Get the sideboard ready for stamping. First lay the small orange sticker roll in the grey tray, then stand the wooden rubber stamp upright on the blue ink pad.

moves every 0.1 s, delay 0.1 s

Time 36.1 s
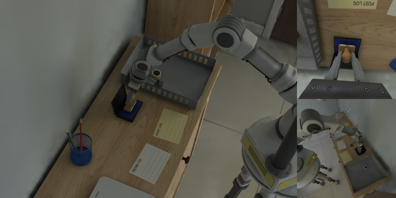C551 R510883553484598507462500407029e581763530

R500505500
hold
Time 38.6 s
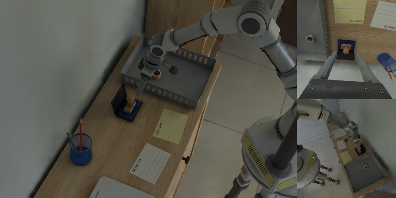C551 R520857548484598507461500408062e595741524

hold
hold
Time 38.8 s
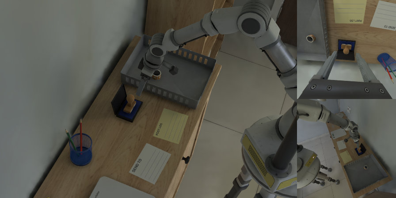C551 R520857548484598507461500408062e595741524

hold
hold
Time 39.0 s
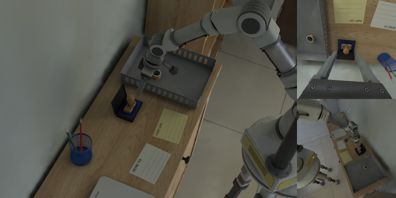C551 R520857548484598507461500408062e595741524

hold
hold
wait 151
done
